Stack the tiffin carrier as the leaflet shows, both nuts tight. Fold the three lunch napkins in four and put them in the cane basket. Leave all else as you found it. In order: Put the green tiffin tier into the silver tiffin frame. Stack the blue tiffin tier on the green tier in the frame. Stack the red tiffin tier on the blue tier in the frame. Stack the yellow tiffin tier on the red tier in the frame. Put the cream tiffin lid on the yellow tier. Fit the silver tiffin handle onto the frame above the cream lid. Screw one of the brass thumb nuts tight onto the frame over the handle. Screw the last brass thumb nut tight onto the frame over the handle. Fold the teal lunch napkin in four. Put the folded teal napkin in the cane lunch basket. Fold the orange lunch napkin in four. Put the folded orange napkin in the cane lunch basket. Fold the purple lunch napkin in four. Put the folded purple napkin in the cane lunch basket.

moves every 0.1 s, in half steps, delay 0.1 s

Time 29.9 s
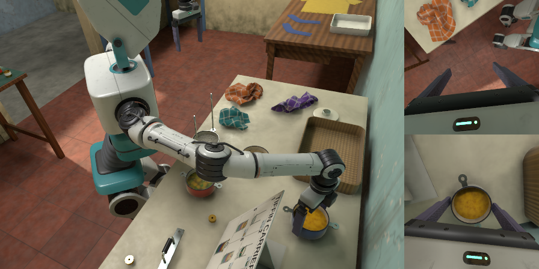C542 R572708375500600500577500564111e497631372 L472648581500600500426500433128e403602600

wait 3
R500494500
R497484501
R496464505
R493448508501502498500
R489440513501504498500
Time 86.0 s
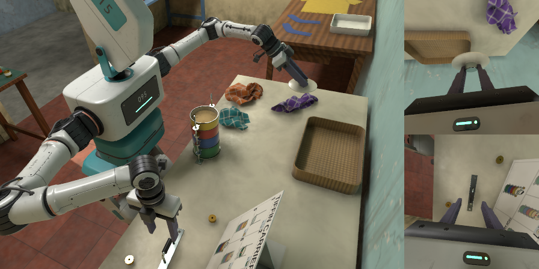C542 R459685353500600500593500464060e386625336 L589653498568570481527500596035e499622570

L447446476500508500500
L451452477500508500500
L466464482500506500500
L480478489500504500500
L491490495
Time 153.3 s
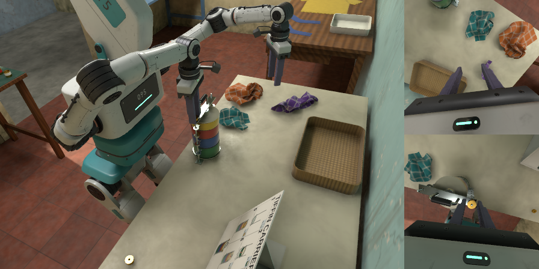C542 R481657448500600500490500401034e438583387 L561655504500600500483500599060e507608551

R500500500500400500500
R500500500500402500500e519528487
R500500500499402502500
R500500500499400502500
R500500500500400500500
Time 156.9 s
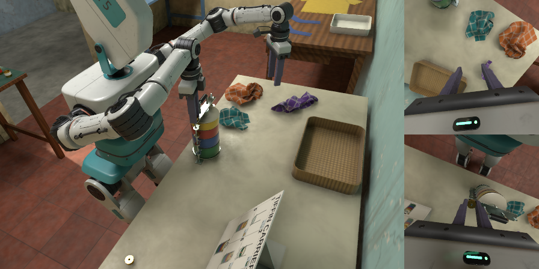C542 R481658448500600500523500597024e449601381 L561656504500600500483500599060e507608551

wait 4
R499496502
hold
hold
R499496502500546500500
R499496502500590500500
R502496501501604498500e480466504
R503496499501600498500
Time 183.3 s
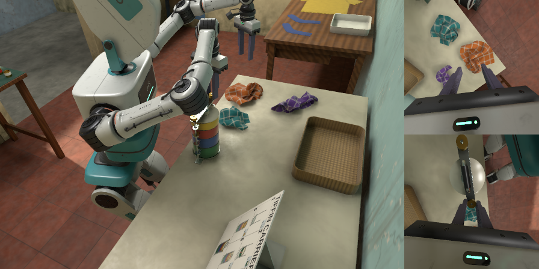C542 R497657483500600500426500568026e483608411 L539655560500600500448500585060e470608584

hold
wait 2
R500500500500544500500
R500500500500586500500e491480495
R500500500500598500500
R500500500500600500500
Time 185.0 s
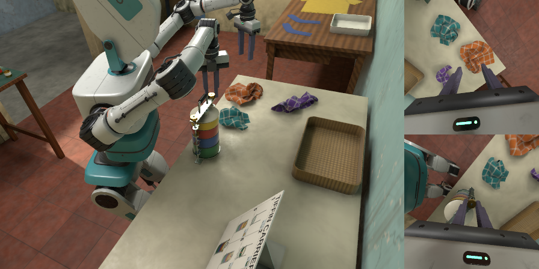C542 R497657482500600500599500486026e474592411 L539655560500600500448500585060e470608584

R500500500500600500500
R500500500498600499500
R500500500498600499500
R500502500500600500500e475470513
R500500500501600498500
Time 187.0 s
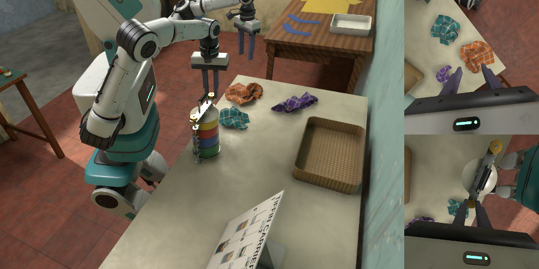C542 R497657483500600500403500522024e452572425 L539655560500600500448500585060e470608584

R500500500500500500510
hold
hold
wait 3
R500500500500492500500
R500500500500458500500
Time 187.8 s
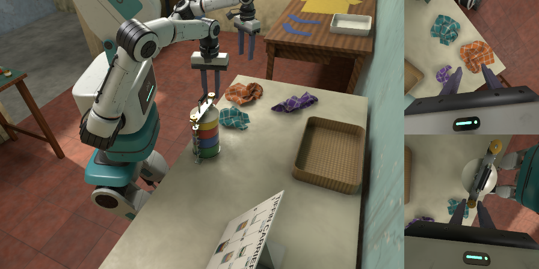C542 R497657483500600500402500521034e452572425 L539655560500600500448500585060e470608584

R500500500500420500500
R503500499500404500500
R502500501500400500500
R500500500500400500500
R500500500500400500500
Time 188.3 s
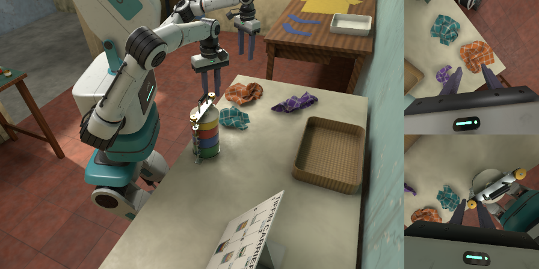C542 R497657483500600500416500445034e461578418 L539655560500600500448500585060e470608584

R500502500500400500500
R500500500500402500500
R498500499500402500500e521522488
R500500500500400500500
R500500500500400500500
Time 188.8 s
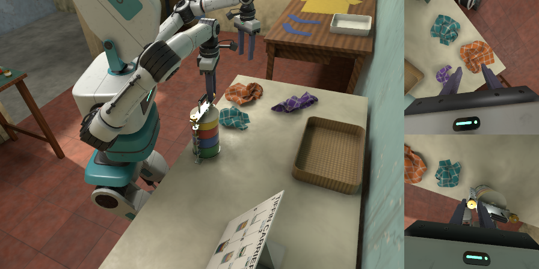C542 R497657482500600500496500400034e468585414 L539656560500600500448500585060e470608584

R500500500500400500500
R500502500500400500500
R500500500499400502500e519522494
R500500500499400502500
R499500502500402500500
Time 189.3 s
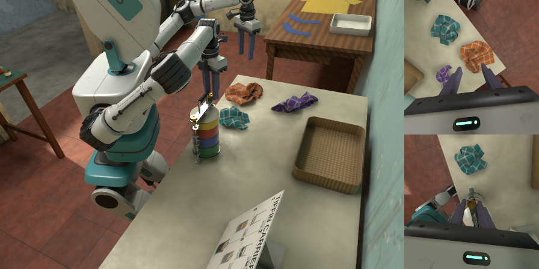C542 R497657482500600500580500440034e474592411 L539655560500600500448500585060e470608584

R500502500500402500500
R500500500500400500500
R500500500500400500500
R500500500500400500500
R500500500500400500500e510518501
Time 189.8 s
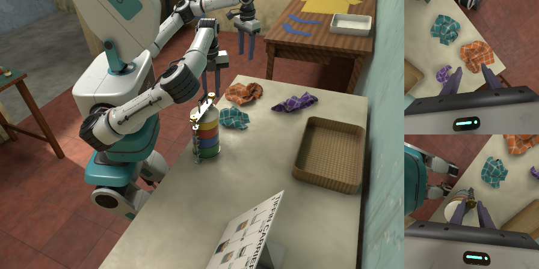C542 R497657483500600500595500531034e479599410 L539655560500600500448500585060e470608584

R500500500499400502500
R500500500500400500500
R500502500500400500500
R500500500500400500500
R500500500500400500500
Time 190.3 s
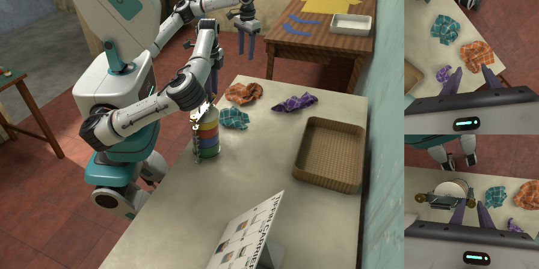C542 R497657482500600500529500596034e482605411 L539655560500600500448500585060e470608584

R500500500498400499500e499500502
R499500502498400499500e495490503
R497500501500402500500
R500502500499408502500
R503500499500442500500
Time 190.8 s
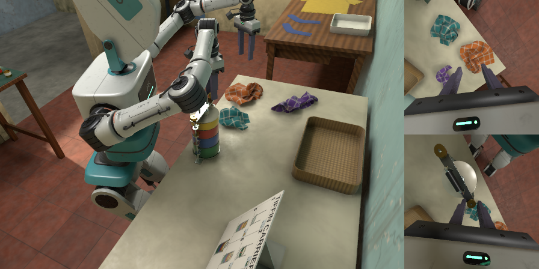C542 R497657483500600500439500579034e483607411 L538655560500600500448500585060e470608584

hold
R498500499500498500500
R500500500500500500466
R500500500
hold
hold
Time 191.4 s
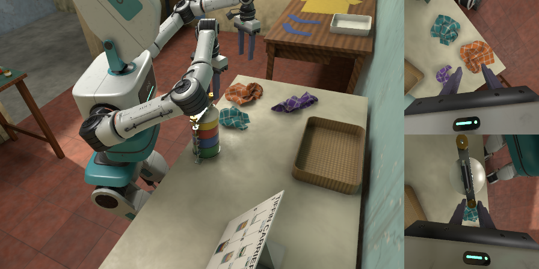C542 R497657483500600500426500568034e483608411 L539655560500600500448500585060e470608584

hold
hold
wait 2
R500500500500544500500
R500500500500586500500e491478497
R500500500500598500500
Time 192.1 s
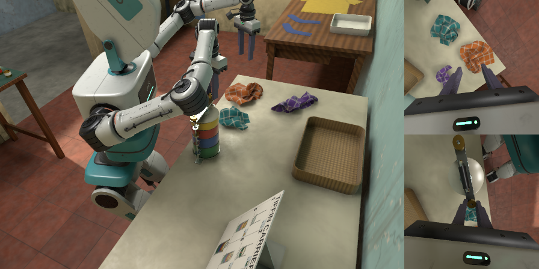C542 R497657483500600500444500583026e482606411 L539655560500600500448500585060e470608584

R500500500500600500500
R500500500500600500500
R500500500500600500500
R500500500500600500500e487474500
R500500500500600500500
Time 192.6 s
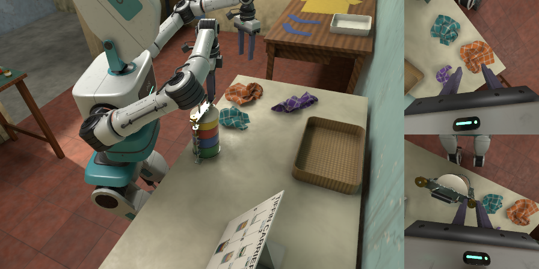C542 R497657482500600500535500594026e479600410 L539655560500600500448500585060e470608584

R500500500500600500500
R500500500500600500500
R500500500500600500500
R500500500498600499500e481472506
R500500500498600499500
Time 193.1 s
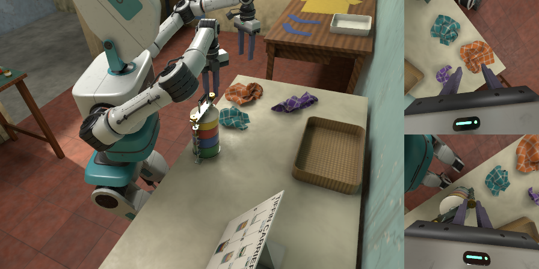C542 R497657482500600500597500525026e475593411 L539655560500600500448500585060e470608584

R500500500500600500500
R500500500501600498500
R500500500501600498500e476470509
R502500501500600500500
R502500501500600500500
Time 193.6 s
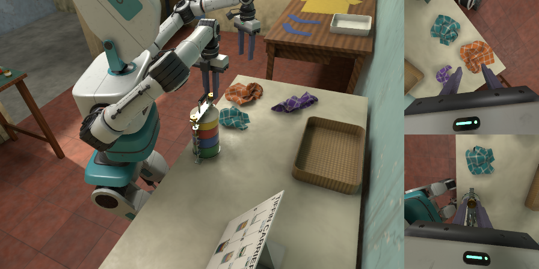C542 R497657482500600500576500435026e470586413 L539655560500600500448500585060e470608584

R502500501498600499500
R500500500498598499500e471470518
R500500500498598499500
R500500500498600499500
R500500500498600499500
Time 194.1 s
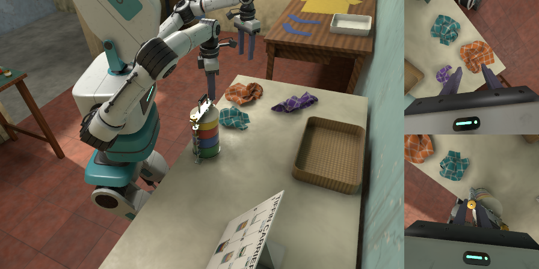C542 R497657482500600500490500400024e463579417 L539655560500600500448500585060e470608584

R500500500498600499500
R500500500498600499500
R499500502498600499500
R499500502498600499500e482490517
R499500502500598500500e496498507
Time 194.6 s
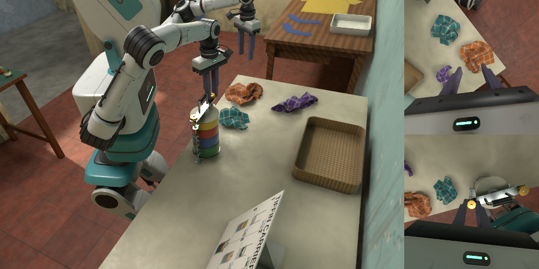C542 R497657482500600500413500451024e456574422 L539655560500600500448500585060e470608584

R499500502500598500500
R501500503500592500500
R501500503500558500500
R501500503500520500500
hold
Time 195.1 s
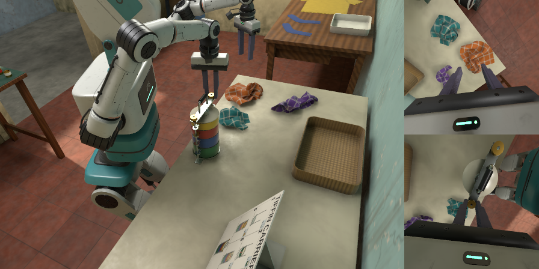C542 R497657482500600500403500522024e452573425 L538655560500600500448500585060e470608584

hold
R501500503500498500510
hold
hold
hold
R501500498500492500500
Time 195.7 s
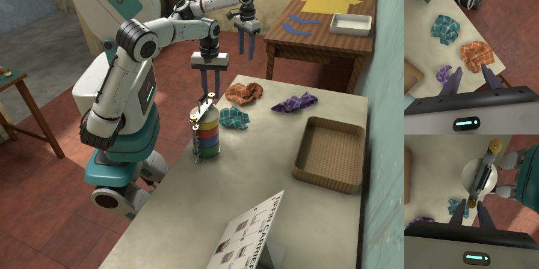C542 R497657483500600500403500523034e452573425 L539655560500600500448500585060e470608584

R499500497500456500500
R499500497500420500500
R500500500500404500500
R502500501500400500500
R500500500500400500500
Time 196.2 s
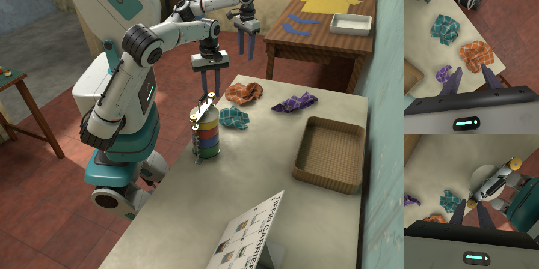C542 R497657483500600500407500463034e459576419 L539655560500600500448500585060e470608584

R500500500500400500500
R500500500500400500500
R500500500500400500500
R500500500500402500500
R500500500500402500500e522522490
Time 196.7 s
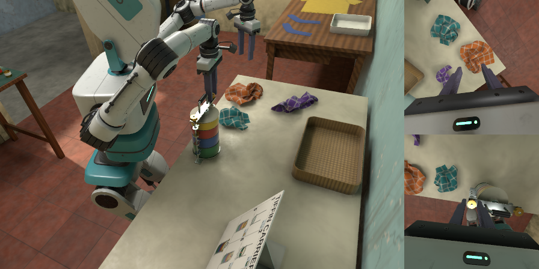C542 R497657483500600500478500402034e467583414 L539655560500600500448500585060e470608584

R500500500500400500500
R500500500500400500500
R500502500499400502500
R500500500499400502500
R500500500500400500500e516520495
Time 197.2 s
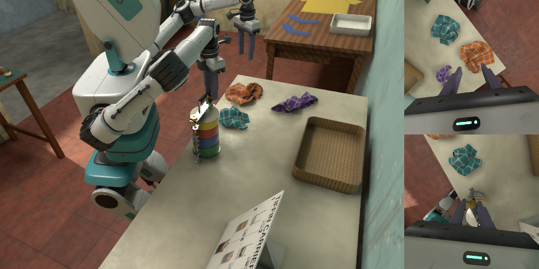C542 R497657483500600500567500426034e474591412 L539655560500600500448500585060e470608584

R500500500500400500500
R500500500500400500500
R500500500500402500500
R500500500500402500500
R500502500500400500500
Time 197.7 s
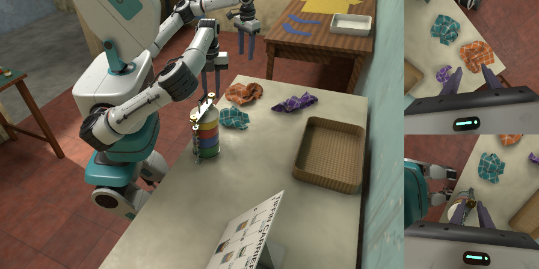C542 R497657482500600500599500512034e478598410 L539655560500600500448500585060e470608584

R500502500499400502500e510520501
R500500500499400502500
R499498502500400500500
R500500500500400500500
R500502500500400500500
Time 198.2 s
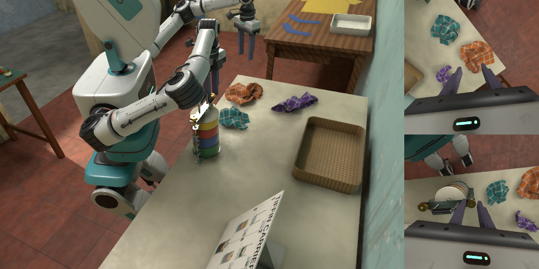C542 R497657483500600500547500588034e481604411 L539655560500600500448500585060e470608584

R500502500500400500500
R500500500500400500500e504508501
R500500500500400500500e497492501
R500498500500400500500
R500500500500408500500
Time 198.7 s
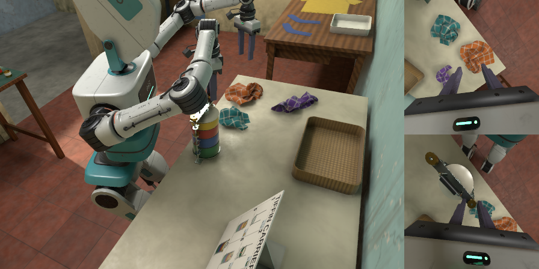C542 R497657482500600500446500584034e482606411 L539655560500600500448500585060e470608584

R500502500500444500500
R500500500498480499500
hold
R500500500500502500466
hold
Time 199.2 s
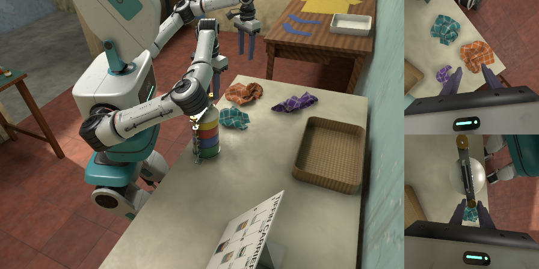C542 R497657483500600499426500568034e483608411 L539655560500600500448500585060e470608584

hold
hold
hold
hold
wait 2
R500500500500544500500
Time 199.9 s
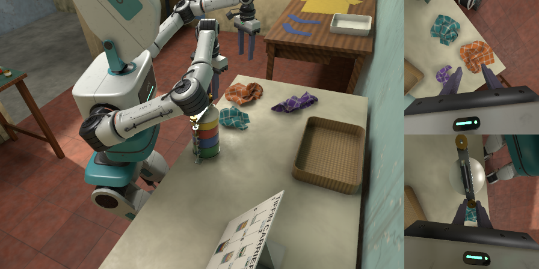C542 R497657483500600500427500568026e483608411 L539655560500600500448500585060e470608584

R500500500500588500500e491478497
R500500500500602500500
R500500500500604500500
R500500500500604500500
R500500500500604500500
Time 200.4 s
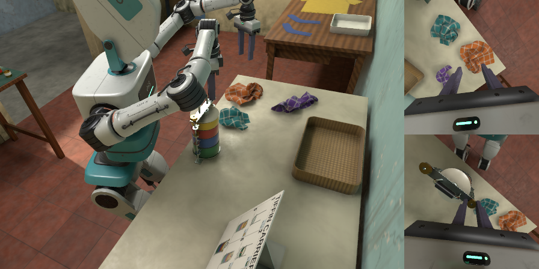C542 R497657482500600500511500599026e481603410 L539655560500600500448500585060e470608584

R500500500500604500500e485470501
R500500500498604499500
R499500502498604499500
R499500502500604500500
R499500502501604498500
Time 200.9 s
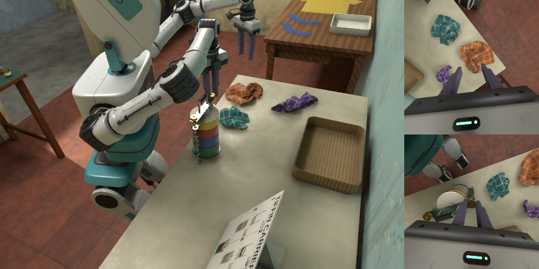C542 R497657482500600500589501545026e477596411 L539655560500600500448500585060e470608584

R501500503501604498500
R502500501500604500500e479470506
R502500501500604500500
R500500500500604500500
R500500500500598500500
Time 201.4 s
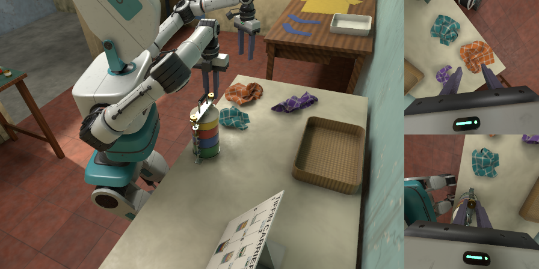C542 R497657483500600500586500449024e471588412 L539655560500600500448500585060e470608584

R500498500500560500500
R500498500500520500500
hold
hold
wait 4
R500496500500538500500
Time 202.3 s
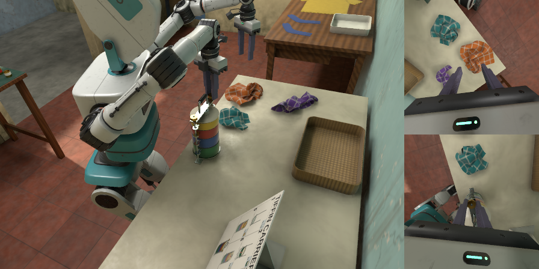C542 R497657483500600500569500428024e470587413 L539655560500600500448500585060e470608584

R500496500500572500500e477476511
R500496500498552499500
hold
hold
hold
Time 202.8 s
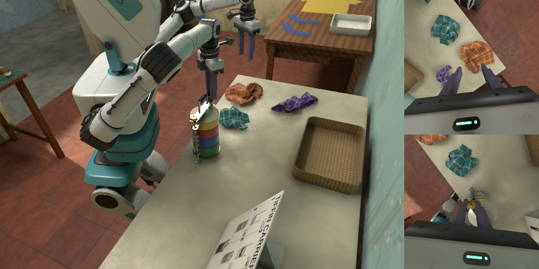C542 R497657483500600500540500408024e467583414 L539655560500600500448500585060e470608584

R500496500500500500500
hold
R500496500500520500500
R500498500500558500500
R500498500500562500500
R500498500500532500500
hold
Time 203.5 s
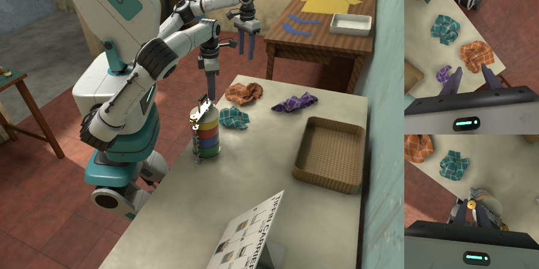C542 R497657482500600500507500400024e465581415 L539655560500600500448500585060e470608584

hold
R500498500500538500500
R500498500500570500500
R500498500498552499500
hold
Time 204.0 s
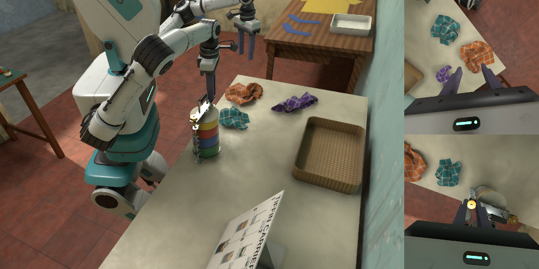C542 R497657482500600500473500404024e462579417 L539655560500600500448500585060e470608584

R500498500500502500500
hold
R500498500500506500500
R500498500500538500500
R499498502500566500500
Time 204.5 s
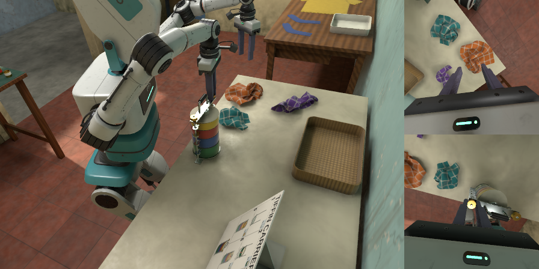C542 R497657482500600500460500408024e461578418 L539655560500600500448500585060e470608584

R499498502500550500500
hold
hold
hold
R500498500500538500500e482486515
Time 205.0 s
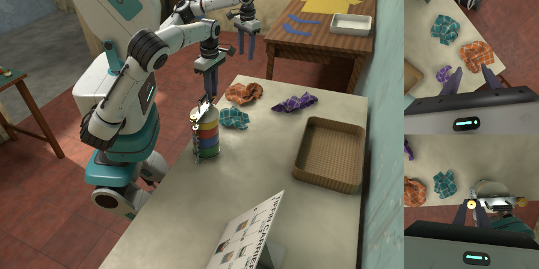C542 R497657482499600500437500422024e459577419 L539655560500600500448500585060e470608584

R499498502500570500500
R499498502498550499500
R499498502498518499500
hold
hold
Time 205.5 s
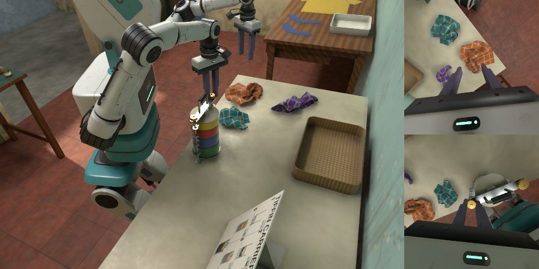C542 R497657482500600500416499445024e455574422 L539655560500600500448500585060e470608584

R499498502500532500500e504504493
R499498502500560500500e504502495
R499498502500542500500
hold
hold
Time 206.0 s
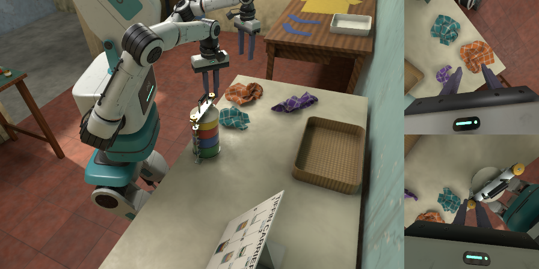C542 R497657482500600500404499472024e456574422 L539655560500600500448500585060e470608584

R499498502501534498500
R499498502501560498500
R499498502500542500500
R501498503500514500500
hold
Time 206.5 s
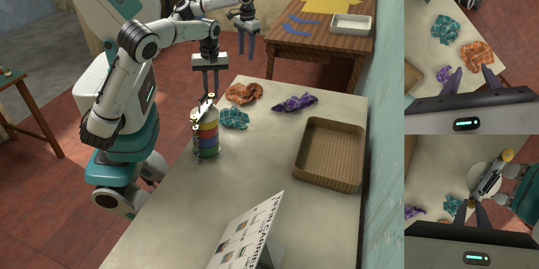C542 R497657482500600500400500502024e453573424 L539655560500600500448500585060e470608584

hold
R499498502500532500500
R499498502500560500500
R501498503500544500500
hold
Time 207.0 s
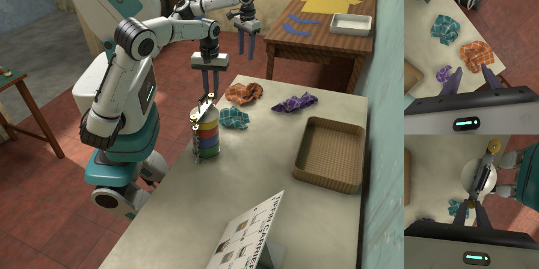C542 R497657482500600500405500530024e450572427 L539655560500600500448500585060e470608584

hold
R501498503500500500510
hold
R501496503
hold
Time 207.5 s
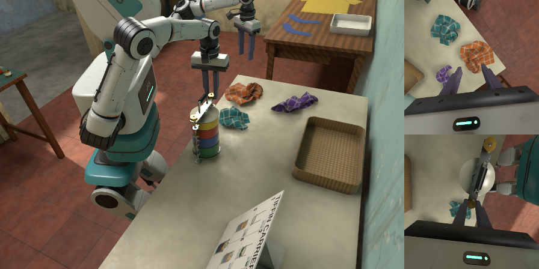C542 R497657483500600500405500532027e450572427 L539655560500600500448500585060e470608584

hold
hold
R499502497500492500500
R499502497500456500500
R501500498500416500500
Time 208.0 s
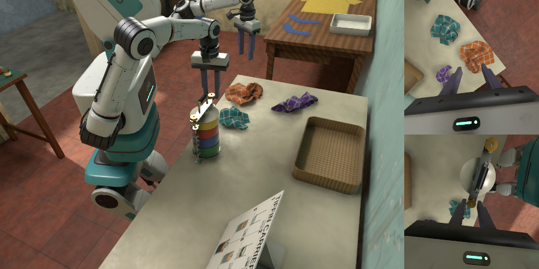C542 R497657483500600500400500508034e451572426 L538655560500600500448500585060e470608584

R500500500500400500500
R500500500500398500500
R500500500500398500500
R500500500500398500500
R500500500500398500500
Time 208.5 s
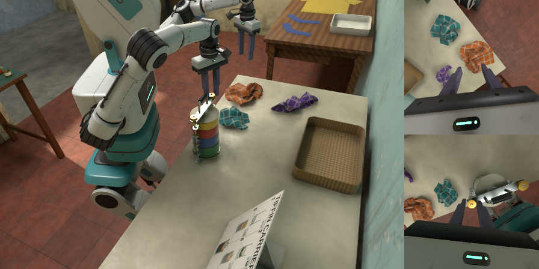C542 R497657483500600500430500428034e461578418 L539655560500600500448500585060e470608584

R500500500500398500500
R500500500500400500500
R500500500500400500500e523524489
R500500500500398500500
R500500500500398500500
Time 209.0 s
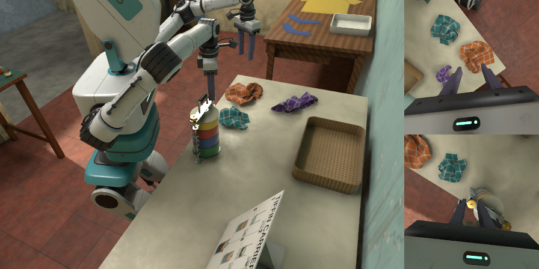C542 R497657483500600500521500402034e468585413 L539655560500600500448500585060e470608584

R500500500500398500500
R500502500499398502500
R500500500499398502500e518522496
R500500500500398500500
R500500500500398500500
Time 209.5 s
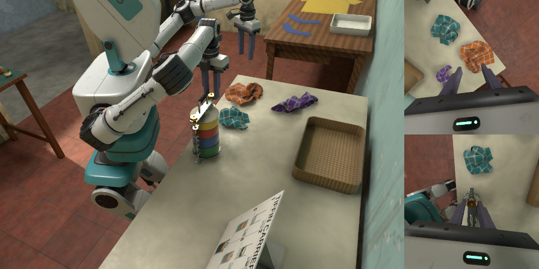C542 R497657483500600500596500472034e474592411 L539655560500600500448500585060e470608584

R500502500500398500500
R500500500500398500500
R500500500500398500500
R500500500500398500500e511520499
R500500500499398502500
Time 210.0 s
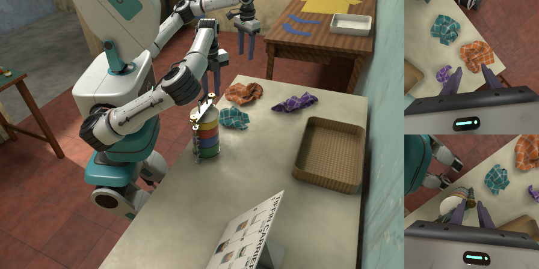C542 R497657482500600500582500557034e479599410 L539655560500600500448500585060e470608584

R500500500499398502500
R500500500500398500500
R499500502500398500500
R497500501500398500500
R500500500500398500500e506512502
